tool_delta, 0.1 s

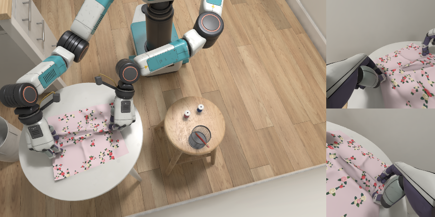R -353 752 180, 0 100 0, 29 0 -96, 35, tips 15 22 122, 23 71 123, 6 74 123, -9 32 78, -18 32 70. L -161 745 248, -43 89 -16, -29 3 96, 0, tips 23 -50 121, 16 -58 121, 7 -34 72, -8 -28 64, -17 -31 56. Camera 1387, 3 92 40, 100 -3 0

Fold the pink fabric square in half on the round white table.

R500499502500500500512t500493500i500503500m499505500r500499499l500500500 L500500500500500500500t497473483i506531485m500501498r500500499l501501501
